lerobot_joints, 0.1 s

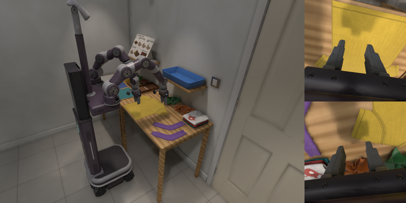R joints 1 45 15 81 -2 32 2, 550 -205 148, 11 -2 -99, 4 100 -1, 43. L joints -45 31 23 104 -16 19 61, 342 -62 144, 10 2 -99, -2 100 2, 43. Torso joints 741. Base. Camera -292 -1295 951, 47 72 -50, 84 -54 2
{"right_j1.pos": 1.4, "right_j2.pos": 45.4, "right_j3.pos": 15.5, "right_j4.pos": 80.8, "right_j5.pos": -1.6, "right_j6.pos": 31.9, "right_j7.pos": 2.2, "right_grip.pos": 46, "left_j1.pos": -44.8, "left_j2.pos": 30.6, "left_j3.pos": 23.4, "left_j4.pos": 104.4, "left_j5.pos": -16.2, "left_j6.pos": 18.7, "left_j7.pos": 61.4, "left_grip.pos": 46, "t1.pos": 740.7, "forward.pos": 0.0, "left.pos": 0.0, "turn_left.pos": 0.0}

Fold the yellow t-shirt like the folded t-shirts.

{"right_j1.pos": 0.4, "right_j2.pos": 53.6, "right_j3.pos": 14.1, "right_j4.pos": 73.6, "right_j5.pos": -0.3, "right_j6.pos": 35.6, "right_j7.pos": 0.7, "right_grip.pos": 41, "left_j1.pos": -48.3, "left_j2.pos": 37.6, "left_j3.pos": 23.2, "left_j4.pos": 100.4, "left_j5.pos": -6.7, "left_j6.pos": 17.2, "left_j7.pos": 55.5, "left_grip.pos": 41, "t1.pos": 740.7, "forward.pos": -0.1, "left.pos": 0.0, "turn_left.pos": 0.0}
